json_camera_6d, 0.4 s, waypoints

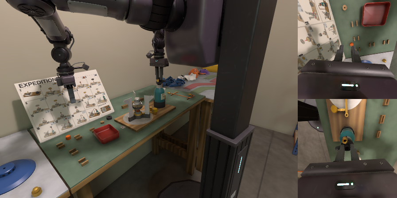R 65 -134 958, 4 93 36, -78 -20 59, 17. L -363 3 724, 4 93 36, 52 29 -80, 22. Base. Camera 434, -4 -93 -36
{"right": {"position": [0.065, -0.134, 0.958], "rotation": [-0.622, 0.303, -0.722, -0.782, -0.199, 0.591], "gripper": 0.017}, "left": {"position": [-0.363, 0.003, 0.724], "rotation": [0.852, -0.218, 0.476, 0.522, 0.293, -0.801], "gripper": 0.022}, "base": [0.000, 0.000, 0.000]}

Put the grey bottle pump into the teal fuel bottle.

{"right": {"position": [0.066, -0.132, 0.959], "rotation": [-0.622, 0.304, -0.721, -0.782, -0.199, 0.590], "gripper": 0.000}, "left": {"position": [-0.362, 0.003, 0.724], "rotation": [0.852, -0.217, 0.476, 0.522, 0.293, -0.801], "gripper": 0.022}, "base": [0.000, 0.000, 0.000]}
